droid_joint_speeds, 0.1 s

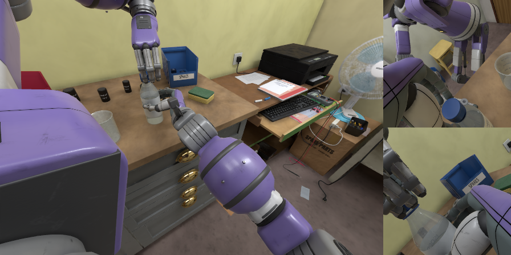R joints 86 -21 -75 75 -164 24 -72, 384 446 84, -33 92 -21, 93 36 11, 47, tips 15 12 124, 21 74 125, 4 73 125, -13 71 121. L joints 12 124 7 71 153 -111 -129, 381 448 165, 0 0 -100, 53 85 0, 39, tips 15 -20 124, 21 -74 125, 3 -74 125, -12 -74 122. Torso joints 342. Camera 170 60 330, 54 54 -65, 71 -71 0

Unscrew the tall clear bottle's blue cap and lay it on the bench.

[0.00, 0.00, 0.00, 0.00, 0.00, 0.00, 0.00, 0.66, 0.000, 0.000, 0.000, 0.000, 0.000, 0.000, 0.000, 0.000, 0.000, 0.000, 0.000, 0.000, 0.05, -0.04, -0.03, 0.00, -0.04, -0.03, -0.01, 0.59, 0.000, 0.000, 0.000, 0.000, 0.000, 0.000, 0.000, 0.000, 0.000, 0.000, 0.000, 0.000, 0.000]
